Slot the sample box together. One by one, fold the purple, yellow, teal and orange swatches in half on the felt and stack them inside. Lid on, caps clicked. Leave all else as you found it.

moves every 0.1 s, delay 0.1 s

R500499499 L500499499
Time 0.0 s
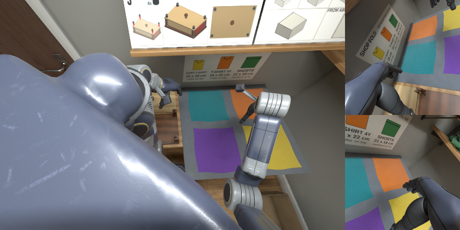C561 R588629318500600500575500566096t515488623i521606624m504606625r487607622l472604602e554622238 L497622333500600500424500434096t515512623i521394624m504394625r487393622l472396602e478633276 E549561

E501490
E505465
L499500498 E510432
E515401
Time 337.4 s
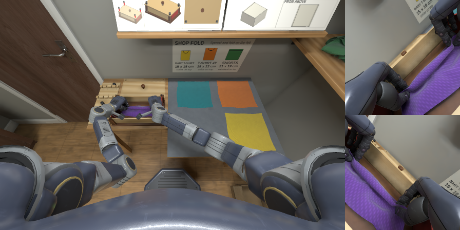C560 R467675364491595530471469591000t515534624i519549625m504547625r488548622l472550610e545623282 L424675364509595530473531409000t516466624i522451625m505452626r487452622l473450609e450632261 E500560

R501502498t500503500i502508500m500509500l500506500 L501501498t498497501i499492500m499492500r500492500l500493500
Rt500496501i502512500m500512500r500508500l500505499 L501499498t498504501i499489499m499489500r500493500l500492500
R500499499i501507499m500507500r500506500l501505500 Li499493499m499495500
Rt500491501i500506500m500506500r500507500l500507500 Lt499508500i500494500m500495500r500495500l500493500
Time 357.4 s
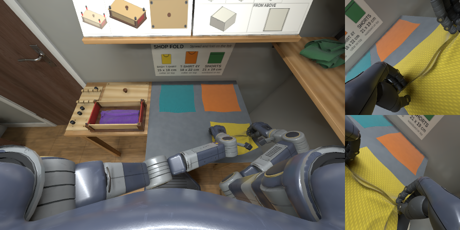C560 R612674314500600500486500599000t514544624i523553625m501550627r487547621l472549610e556634246 L565680312500600503482502402016t514472625i521440625m504442625r488443622l472441609e485621260 E500560

Lt501493500i500505500m500505500r500506500l500505500
Lt501492499i500505500m500505500r500506500l500505500
Lt501491499i500505500m500505500r500506500l500505500
Lt500491499i500505500m500505500l500504500
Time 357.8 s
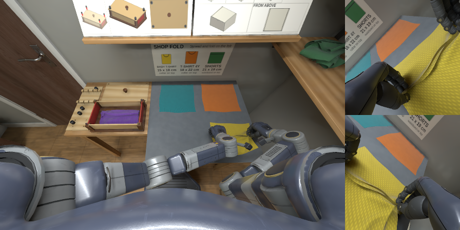C560 R612674314500600500486500599000t514544624i523553625m501550627r487547621l472549610e556634246 L565680312500600502482502402006t515468625i521446626m504448626r487450622l472448609e485621260 E500560

Li500505499m500505499
Li500506499m500503500
Lt502483495i499508497m500505498
Lt504470488i498514494m501508496
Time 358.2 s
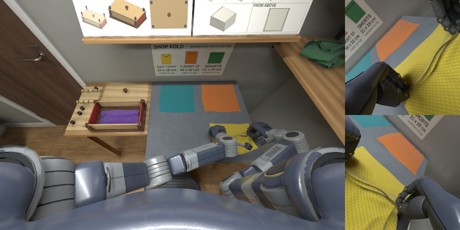C560 R612674314500600500486500599000t514544624i523553625m501550627r487547621l472549610e556634246 L565680312500600503482503402000t514465625i522450625m504452626r488453622l472451609e485621260 E500560

Lt505460479i497520490m501511493
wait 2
Lt505462480
hold
Li497521490m501512494
hold
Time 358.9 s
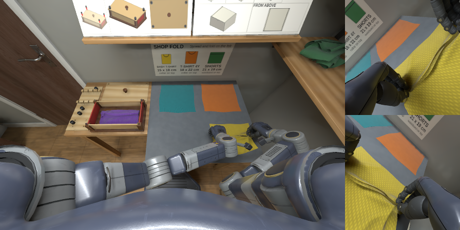C560 R612674314500600500486500599000t514544624i523553625m501550627r487547621l472549610e556634246 L565680312500600503482503402000t515462625i521450625m504452626r488453622l472451609e485621260 E500560

Lt505461480
hold
Li497521489
Lt505460479
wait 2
R498495499 L496497500
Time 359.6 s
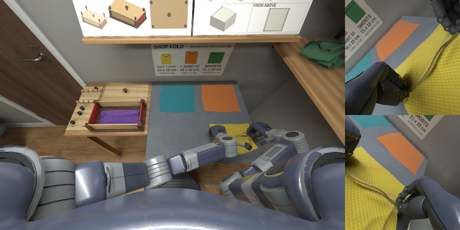C560 R612674314500600500486500599000t514544624i523553625m501550627r487547621l472549610e556634246 L565680312500600503482503402000t515462625i521450626m504452626r488453622l472451609e485621260 E500560

R496490499 L495491500
R494484500500499500500 L494483501
R492479500500498500500 L493477501499500500500
R491477499500498500500 L493476501
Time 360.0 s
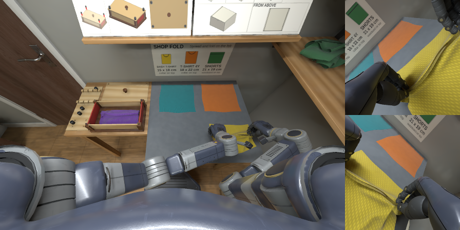C560 R610669314500600500485500599000t514544624i523553625m501550627r487547621l472549610e556634246 L563675313500600503482503402000t515461625i521450626m504452626r488453622l472451609e483622259 E500560

R490478499500498500500 L493476502499500500500
R489480498 L491476502499500500500
R487480498 L490476501
R486481498 L488478499
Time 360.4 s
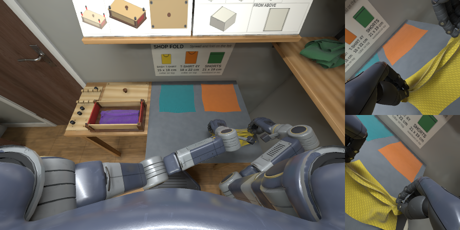C560 R606660313500600500483500599000t514544624i523553625m501550627r487547621l472549610e556634246 L560664314500600501482501402000t515461625i521450626m504452626r488453622l472451609e481623259 E500560

R485482497 L487479498
R484483497 L486479498
R483485497 L485480497
R482489497 L483483497
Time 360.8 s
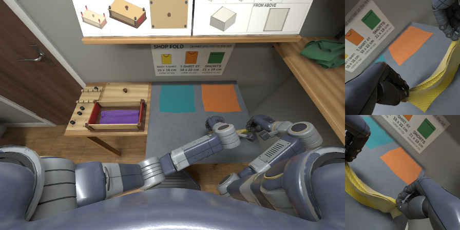C560 R599652313500600500483500599000t514544624i523553625m501550627r487547621l472549610e554634245 L554655313500600501482501402000t515461625i521450626m504452626r488453622l472451609e479625259 E500560

R480491497 L481485497
R478494497 L479489497499500501500
R477496497 L478491497
R477497497 L477494497
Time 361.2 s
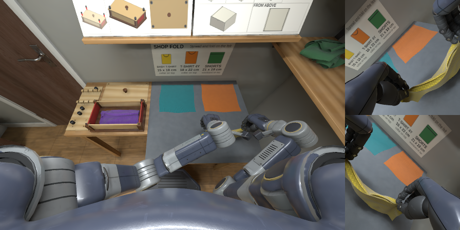C560 R591649312500600500483500599000t514544624i523553625m501550627r487547621l472549610e550634242 L546650312500600500482500402000t515461625i521450626m504452626r488453622l472451609e474627257 E500560

R477497497 L476496497
R476497497 L475497497
R476498496 L474498496
R476498497 L474498496
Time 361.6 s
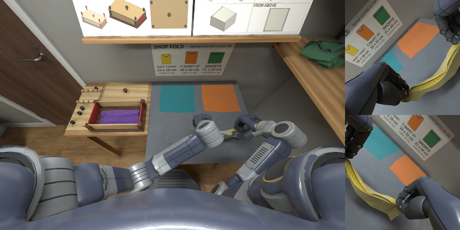C560 R581648311500600500483500599000t514544624i523553625m501550627r487547621l472549610e544633237 L536648311500600500482500402000t515461625i521450626m504452626r488453622l472451609e468630255 E500560

R477497497 L475498497
R477497497 L475497497
R477498497 L474497497
R476498496e492495483 L474498496
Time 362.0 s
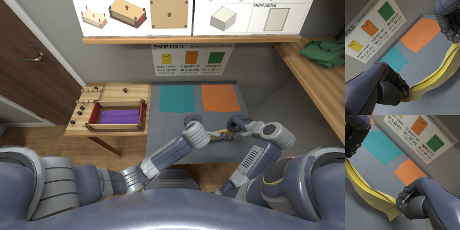C560 R571647310500600500483500599000t514544624i523553625m501550627r487547621l472549610e539632232 L525647310500600500482500402000t515461625i521450626m504452626r488453622l472451609e460632252 E500560

R476497496 L475498496
R477497496 L475497497
R477498497 L475497497
R477498497 L475498497
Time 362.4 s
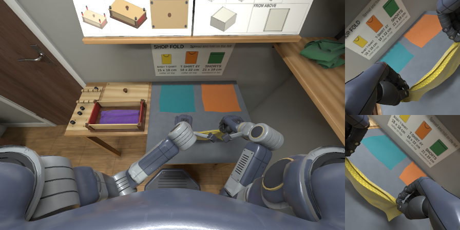C560 R561646309500600500483500599000t514544624i523553625m501550627r487547621l472549610e536630225 L514646309500600500482500402000t515461625i521450626m504452626r488453622l472451609e452634248 E500560

R477497497 L475498497
R477497497 L475497496
R477498497501500500500 L475497496
R477498496 L475498496
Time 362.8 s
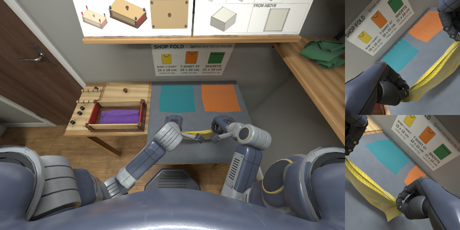C560 R551645308500600500483500599000t514544624i523553625m501550627r487547621l472549610e534628219 L503645308500600500482500402000t515461625i521450626m504452626r488453622l472451609e445634243 E500560

R478498496 L476498497
R482498497 L481498497
R487498498 L486498498
R493499499 L493499499
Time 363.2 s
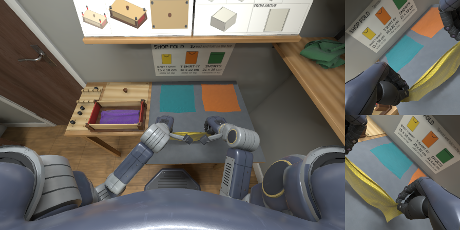C560 R542645307500600500483500599000t514544624i523553625m501550627r487547621l472549610e534625214 L494644307500600500482500402000t515461625i521450626m504452626r488453622l472451609e439633238 E500560

hold
L500500499
hold
hold
hold
